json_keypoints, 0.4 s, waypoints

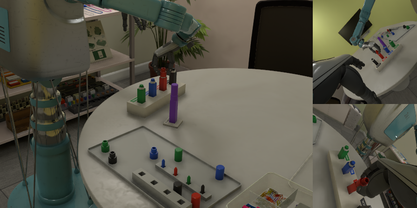R 388 -300 126, 0 -1 -100, -67 74 -1, 22, tips 15 27 125, 22 65 125, 4 63 126. L 479 -11 234, 1 -26 -97, -4 97 -26, 96, tips 15 12 123, 21 -106 124, 4 -106 125. Base. Camera -721 -1360 747, 64 63 -45, 71 -70 2
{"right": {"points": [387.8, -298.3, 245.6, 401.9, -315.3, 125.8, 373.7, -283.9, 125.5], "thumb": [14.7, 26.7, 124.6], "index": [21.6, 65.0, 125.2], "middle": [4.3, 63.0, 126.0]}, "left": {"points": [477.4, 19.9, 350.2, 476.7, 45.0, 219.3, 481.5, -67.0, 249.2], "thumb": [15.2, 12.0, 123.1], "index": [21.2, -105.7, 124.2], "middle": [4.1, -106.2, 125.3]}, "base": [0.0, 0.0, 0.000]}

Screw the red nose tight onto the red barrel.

{"right": {"points": [386.5, -299.5, 245.6, 385.9, -312.2, 125.6, 388.1, -287.3, 125.5], "thumb": [17.5, 44.8, 119.0], "index": [20.4, 55.3, 122.7], "middle": [4.3, 57.8, 123.4]}, "left": {"points": [476.4, 20.2, 349.9, 475.8, 45.7, 219.1, 481.1, -66.3, 248.6]}, "base": [0.2, 0.1, 0.000]}
